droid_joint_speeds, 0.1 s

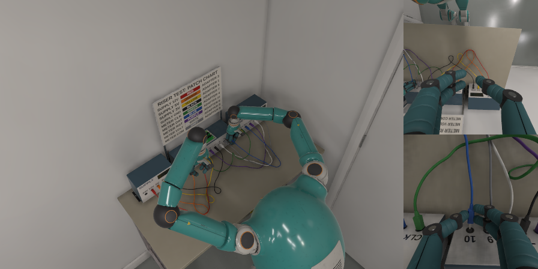R joints 109 59 -77 78 96 -88 -53, 603 -215 920, 3 0 -100, -10 99 0, 6, tips 0 -11 145, 12 12 146, -12 11 146. L joints 156 76 -83 102 132 -110 -23, 372 186 1222, 6 1 -100, 0 100 1, 16, tips 0 17 145, 12 -16 146, -12 -17 147. Torso joints 412. Base. Camera -299 598 2305, 57 -37 -74, -62 -78 -8

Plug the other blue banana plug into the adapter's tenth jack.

[0.01, -0.07, 0.01, -0.17, -0.01, -0.02, -0.09, 1.00, 0.000, 0.000, 0.000, 0.000, 0.000, 0.000, 0.000, 0.000, 0.000, 0.00, 0.00, 0.00, 0.00, 0.00, 0.00, 0.00, 0.87, 0.000, 0.000, 0.000, 0.000, 0.000, 0.000, 0.000, 0.000, 0.000, 0.000, 0.000, 0.000, 0.00]
